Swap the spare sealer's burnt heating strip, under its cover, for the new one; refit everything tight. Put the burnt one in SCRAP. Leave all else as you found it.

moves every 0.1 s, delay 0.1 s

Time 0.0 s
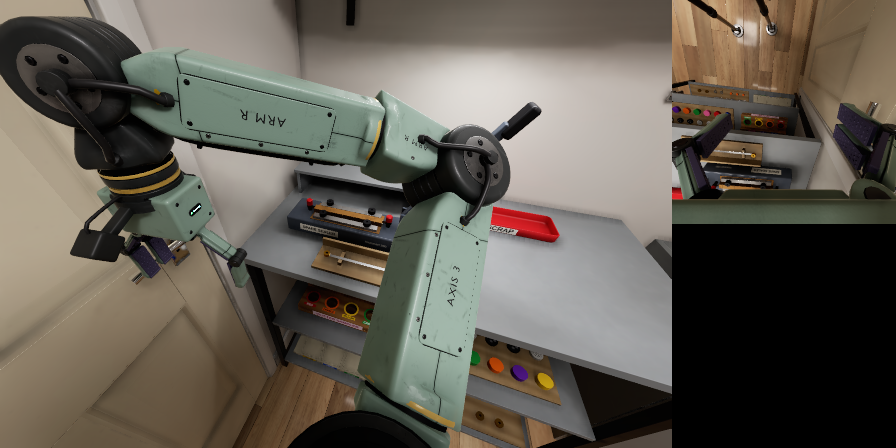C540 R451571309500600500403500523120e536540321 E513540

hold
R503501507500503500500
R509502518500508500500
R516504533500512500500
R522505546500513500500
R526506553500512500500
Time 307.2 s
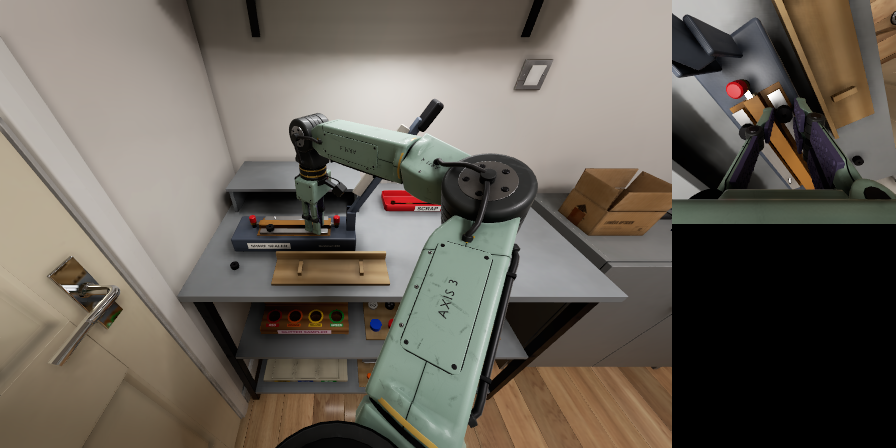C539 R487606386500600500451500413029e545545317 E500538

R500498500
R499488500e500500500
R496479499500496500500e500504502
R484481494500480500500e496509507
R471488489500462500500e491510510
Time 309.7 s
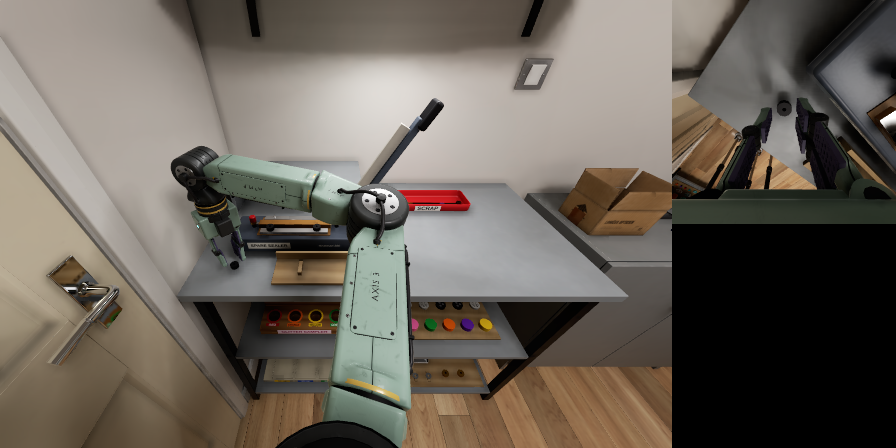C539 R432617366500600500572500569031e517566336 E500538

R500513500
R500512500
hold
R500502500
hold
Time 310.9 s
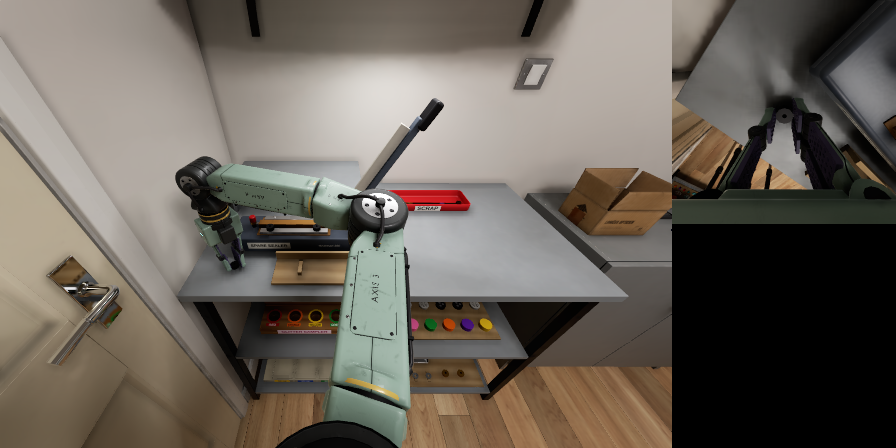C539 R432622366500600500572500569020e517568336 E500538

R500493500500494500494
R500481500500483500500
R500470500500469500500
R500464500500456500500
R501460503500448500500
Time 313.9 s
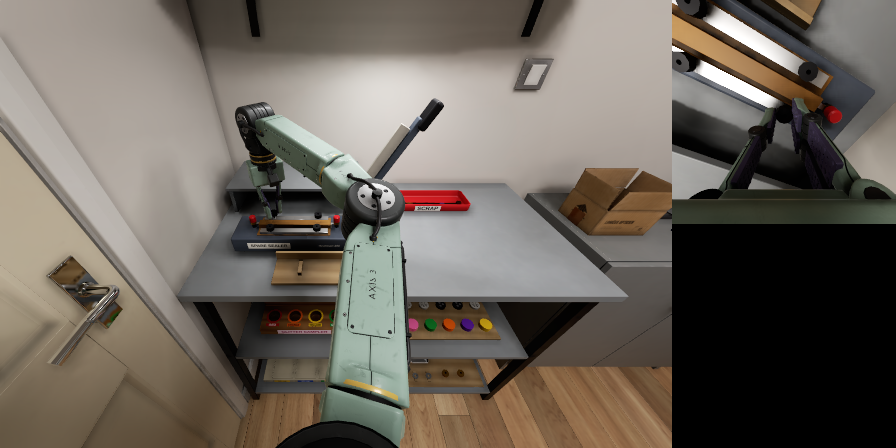C539 R455605401500600500411500454020e514563336 E500538

R500504500
hold
hold
R500501500500524500500
R500501500500549500500
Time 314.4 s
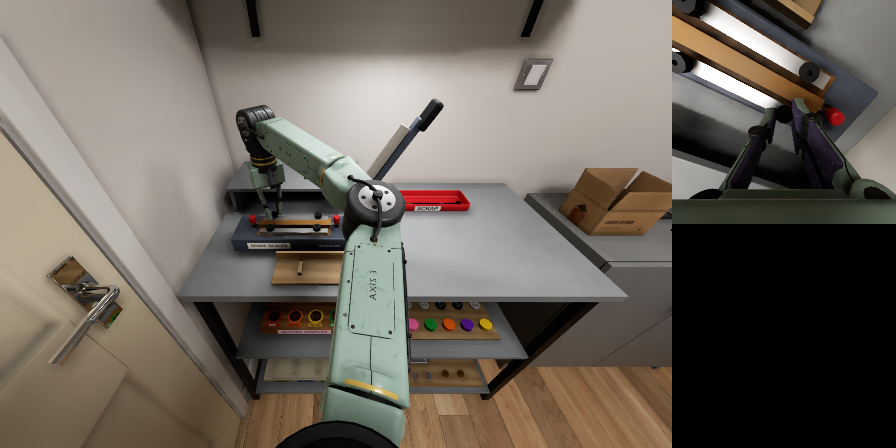C539 R455606401500600500409500458020e515564336 E500538

R500501500500558500500
R500501500500558500500
R499501500500559500500
R499501500500559500500
R499501500500559500500
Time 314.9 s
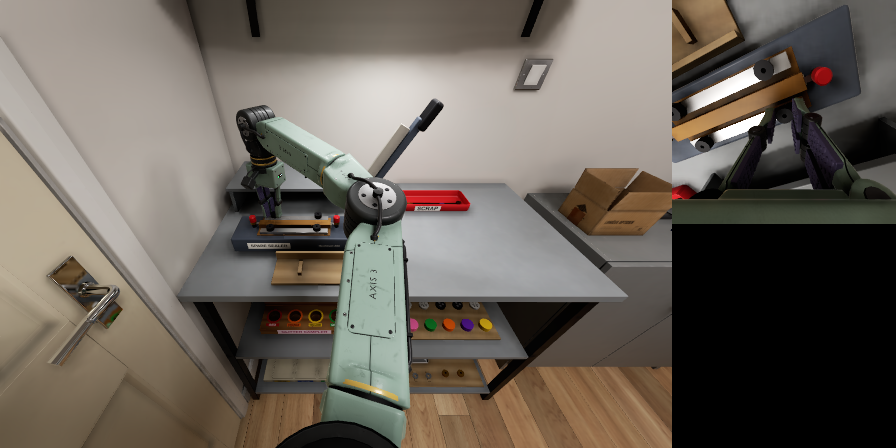C539 R455606401500600500420500560020e515562336 E500538

R499501500500559500500
R499501500500558500500
R499501500500559500500
R499501500500559500500
R499501500500560500500
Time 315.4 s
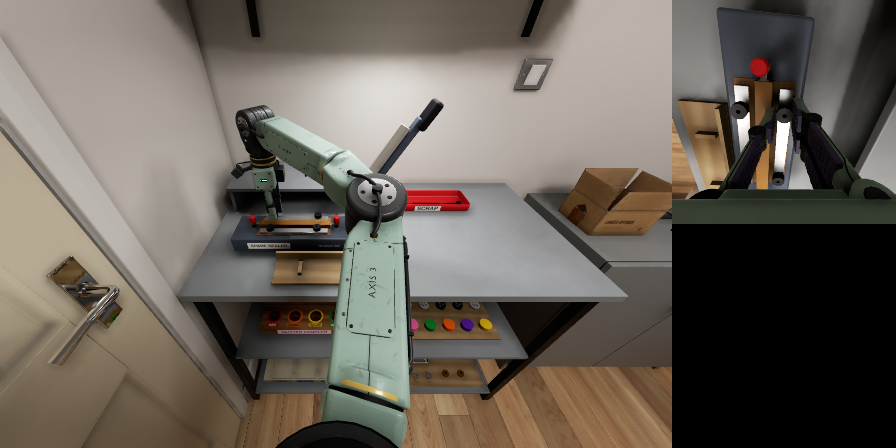C539 R454606401500600500516500599020e515560335 E500538

R499501500500559500500
R499501501500559500500
R499501501500559500500
R499501501500560500500
R500501501500560500500
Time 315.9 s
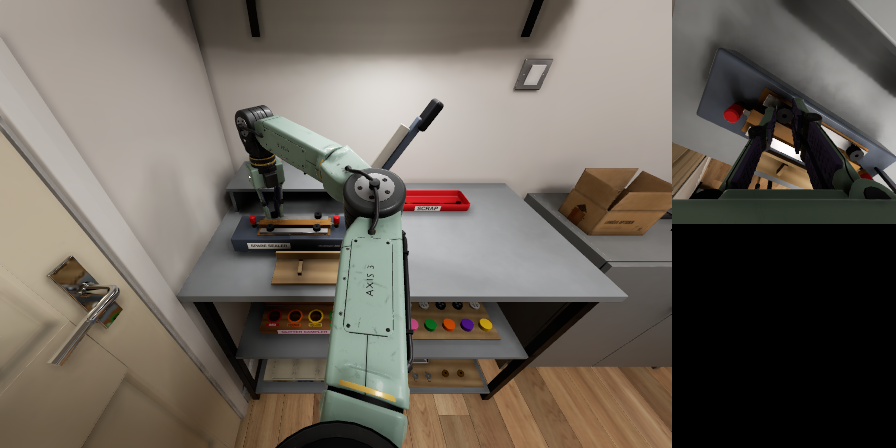C539 R454606401501600500595499531020e514557335 E500538

R500501501500559500500
R500501501500559500500
R500501500500559500500
R500501500500560500500
R500501500500559500500
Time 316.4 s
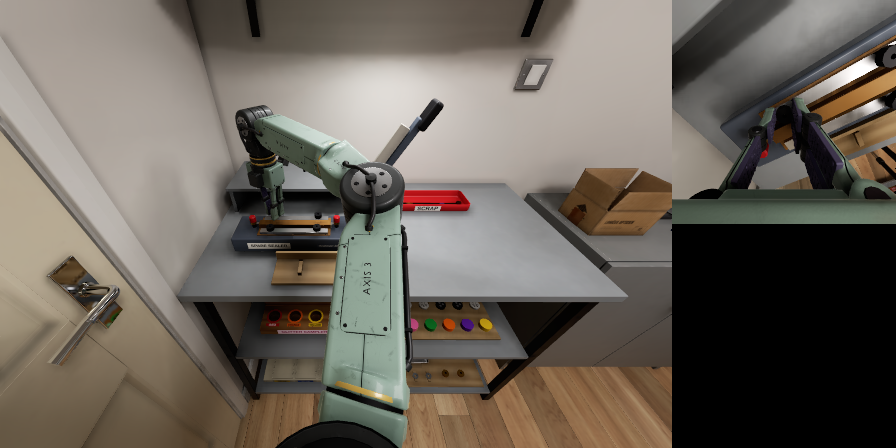C539 R454606401500600500572500430020e514554334 E500538

R500501500500560500500
R500501500500560500500
R500501500500558500500e500497499
R500501500500554500500
R500501500500535500500
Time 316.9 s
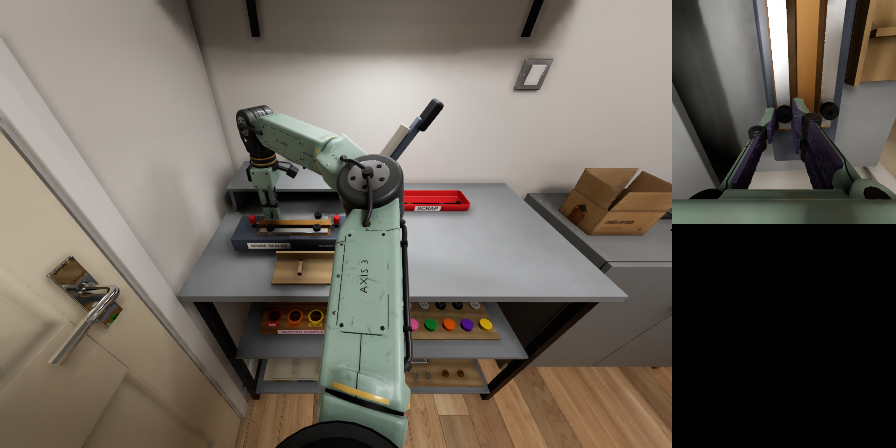C539 R454606401500600500471500404020e513551333 E500538

R500501500500513500500
hold
hold
R500501500500499500510
R500501500500499500509
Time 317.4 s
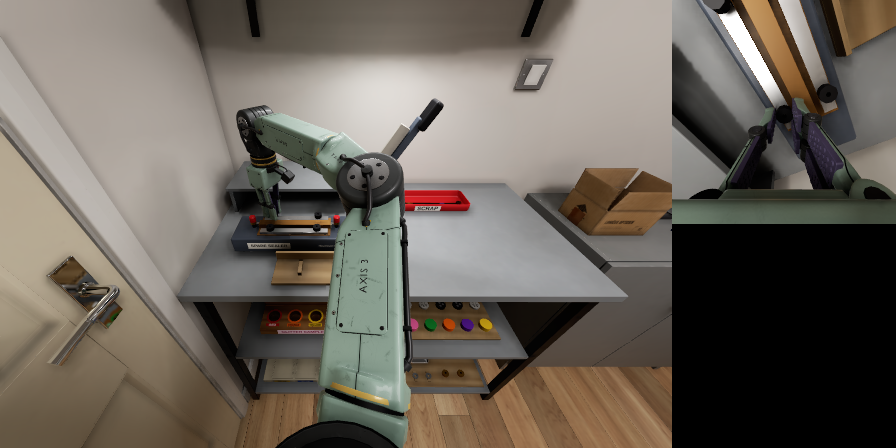C539 R455606401500600500452500412020e513551332 E500538

hold
R500500500500500500500
R500500500500496500500
R500499500500477500500
R500498500500456500500
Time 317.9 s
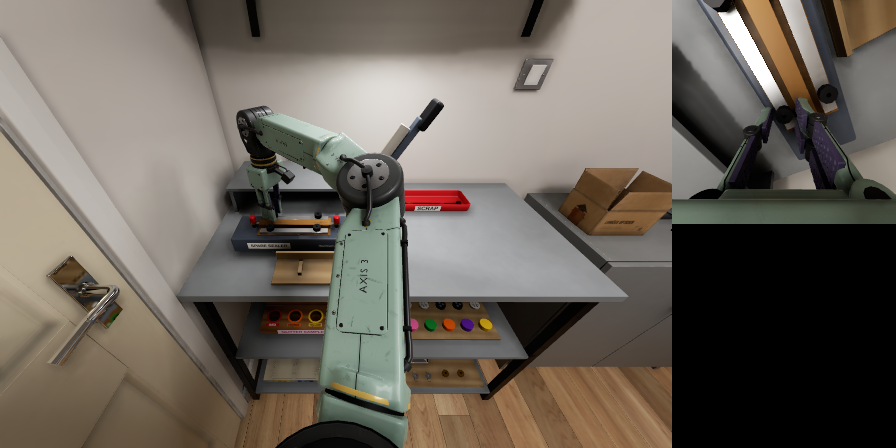C539 R454606401500600500458500409029e513551333 E500538

R500499500500446500500
R499500500500444500500
R500500500500444500500
R500500500500444500500
R500500500500443500500
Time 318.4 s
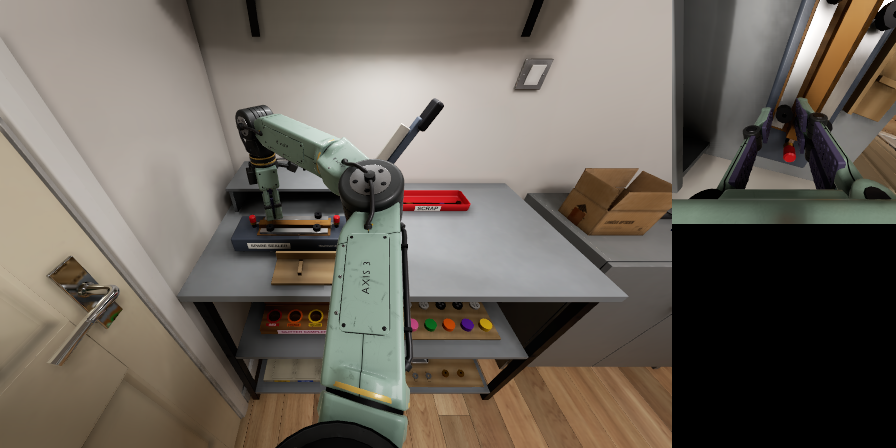C539 R454606401500600500544500410029e514554334 E500538

R499500500500443500500
R500500500500443500500
R500500500500442501500
R500500500500444501500
R500500500500443500500
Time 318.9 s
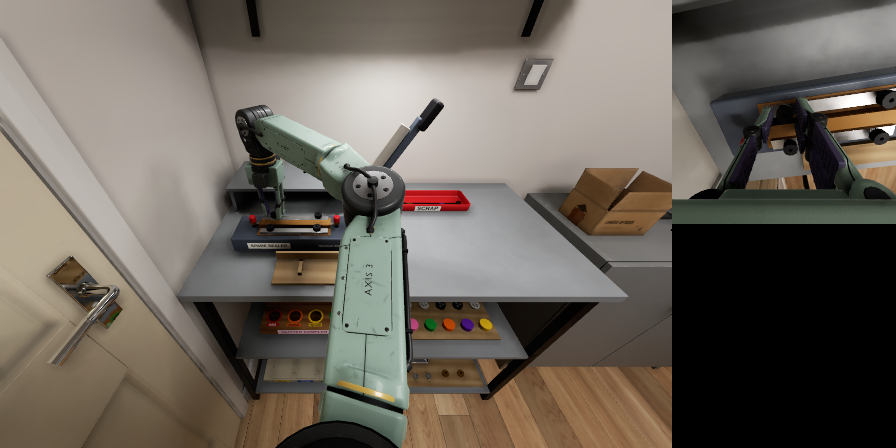C539 R454606401500600500600500504029e514558335 E500538

R500501499500443500500
R500501499500443500500
R500500500501443500500
R500499500501443500500
R500500500500443500500
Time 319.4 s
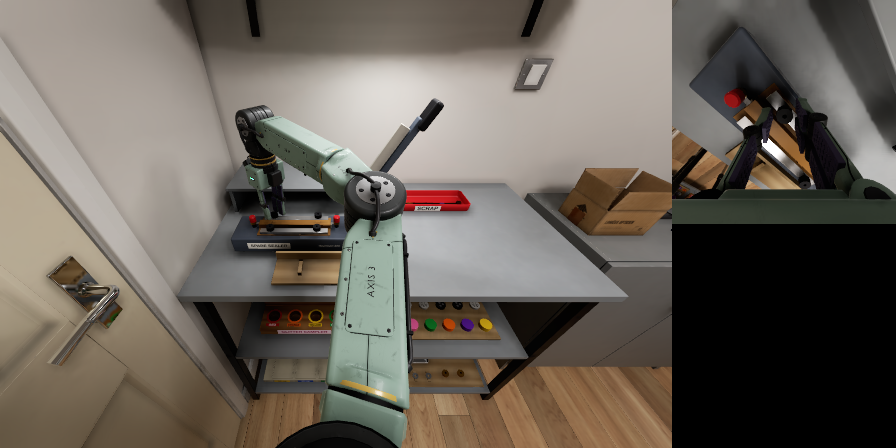C539 R454606401500600500546500589029e515560335 E500538

R501500500500444500500
R501501500500444500500
R501500500500443500500
R500500500500443500500
R500500501500442500500
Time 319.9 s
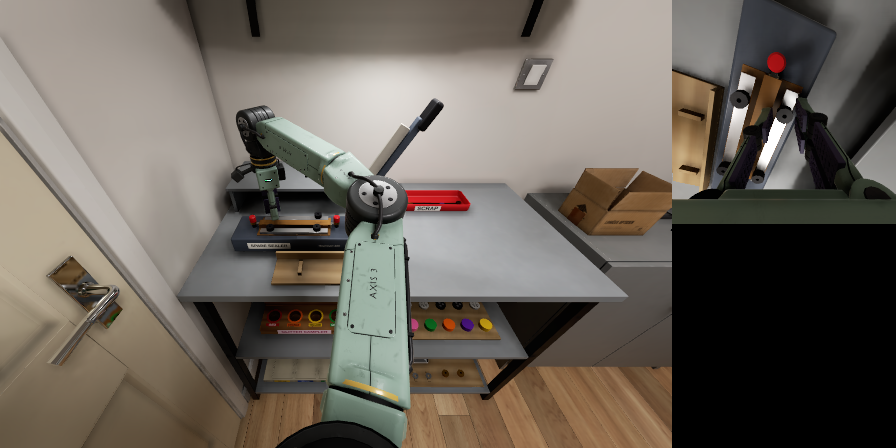C539 R455606401500600500446500584029e515562336 E500538

R500500500500444500500
R500500500500447500500
R500500500500467500500
R500500500500487500500
hold
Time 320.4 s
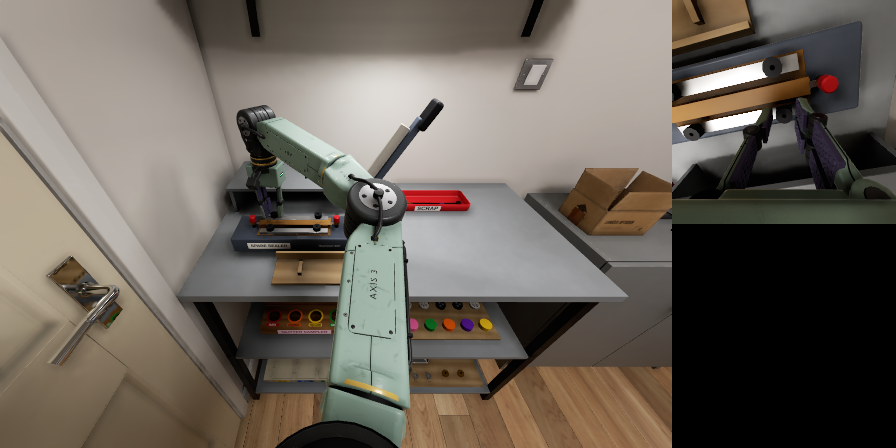C539 R455606401499600500402500519029e515563336 E500538

hold
R500500500500500499485
hold
hold
hold
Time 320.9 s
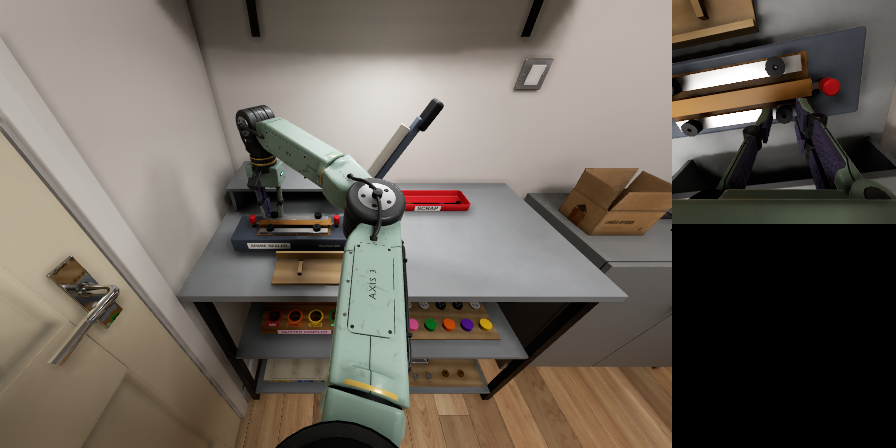C539 R455606401500600500402500518029e515563336 E500538

hold
hold
hold
hold
hold
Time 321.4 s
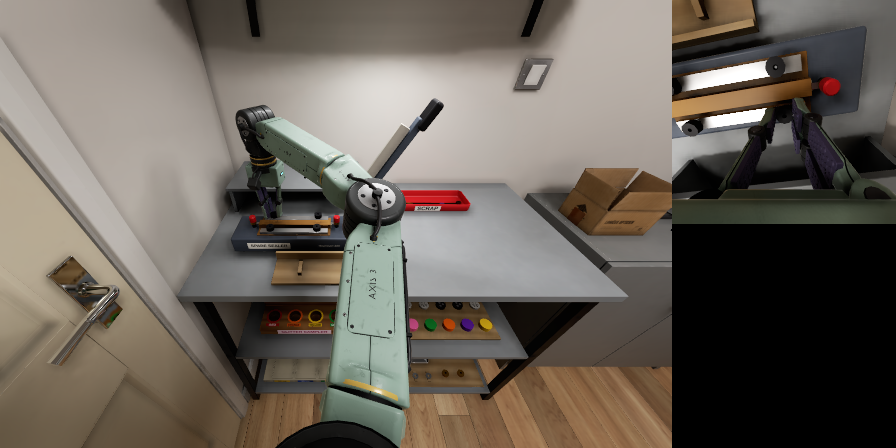C539 R455606401500600500402501518020e515563336 E500538

R500500500500500501492
R500500500500504501500
R500500500500523500500
R500500500500544500500
R500500500500554500500
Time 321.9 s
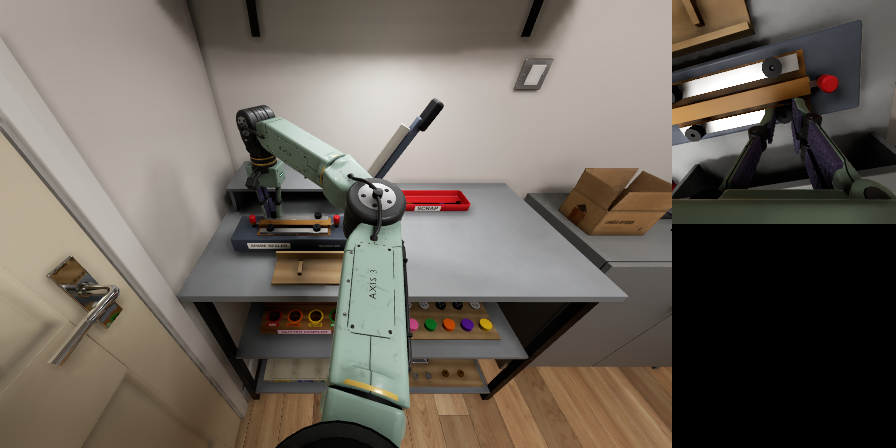C539 R455606401500600500409500541020e515562336 E500538

R500500500500556500500
R500500500500556500500
R500500500500556500500
R500500500500557500500
R500500500500557500500
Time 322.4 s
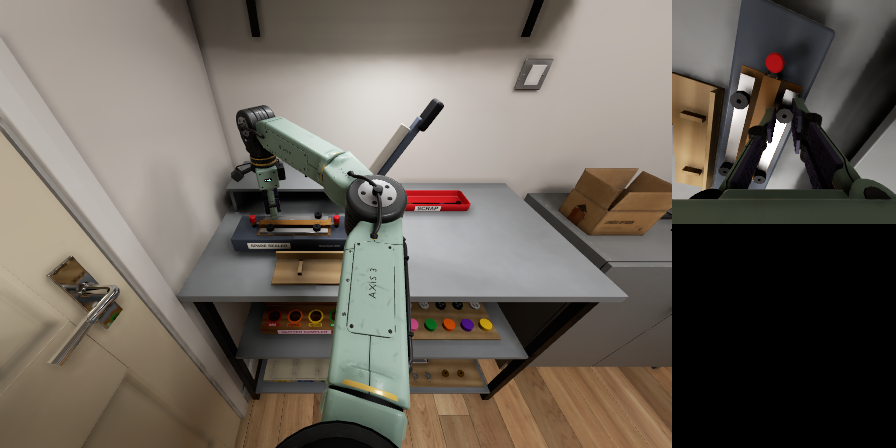C539 R454606401500600500478500598020e515561335 E500538

R500500500500557500500
R500500500500556500500
R500500500499558500500
R500500500499556500500
R500500500500556500500
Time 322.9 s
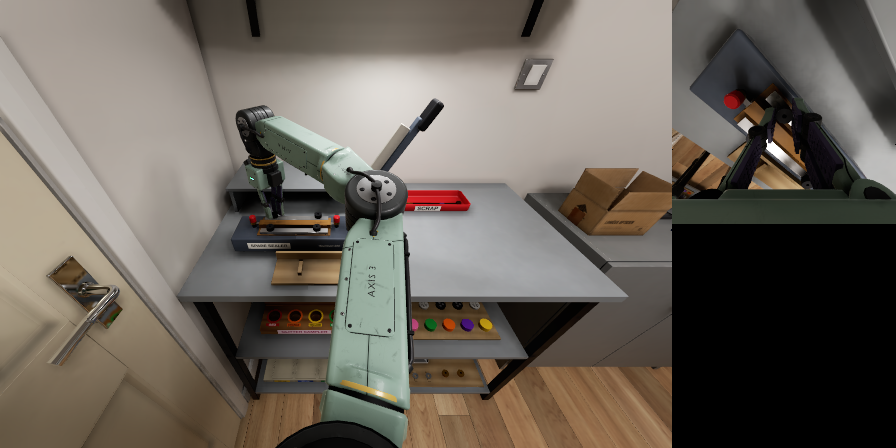C539 R454606401500600500574500567020e515558335 E500538

R500500500500556500500
R500500500500557500500
R500500500499556500500
R500500500499557500500e498498500
R500500500500557500500
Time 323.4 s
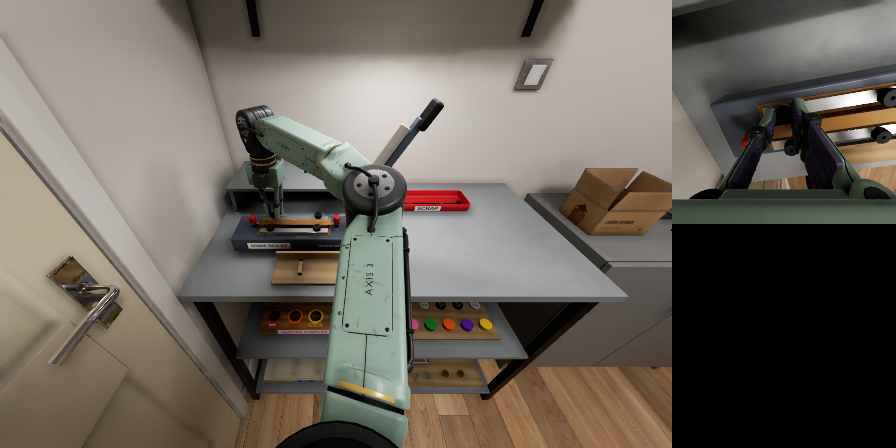C539 R454606401500600500592500460020e514556334 E500538

R500500500500557500500
R500500500500557500500
R500500500500557500500
R500500500500556500500
R500500500500557500500
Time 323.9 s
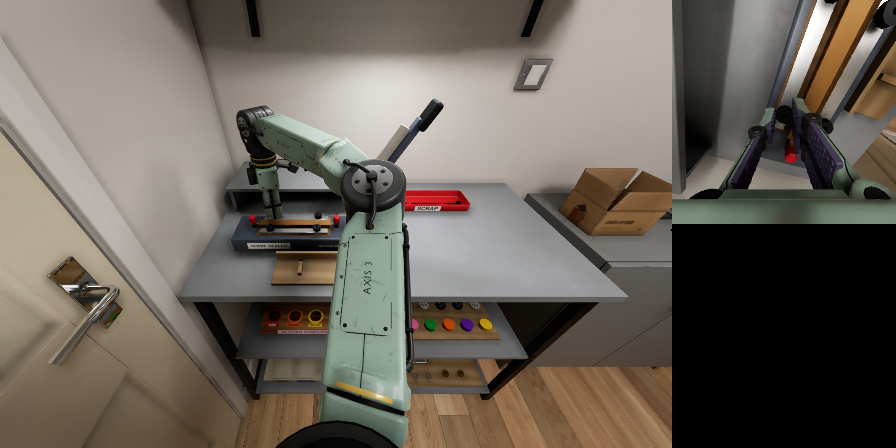C539 R455606401500600500511500401020e514552333 E500538

R500500500500552500500
R499500500500533500500
hold
R499500500500502500500
hold
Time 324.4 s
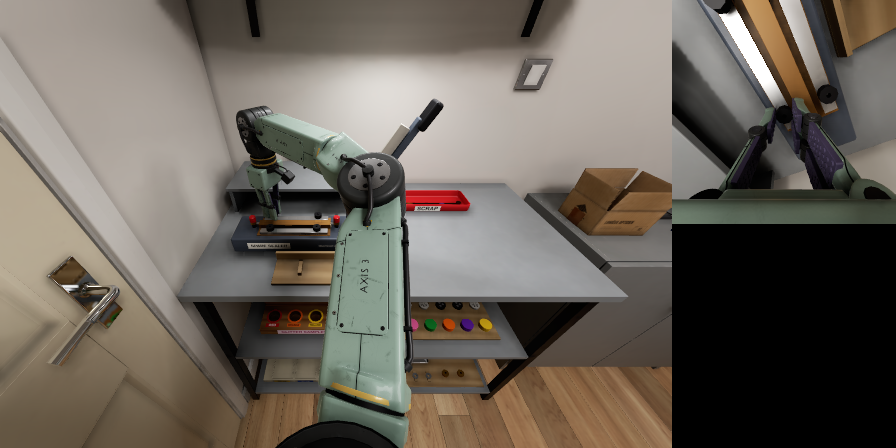C539 R455606401500600500452500412020e514551332 E500538

hold
R499500500500500500510
R499500500500500500509
hold
hold
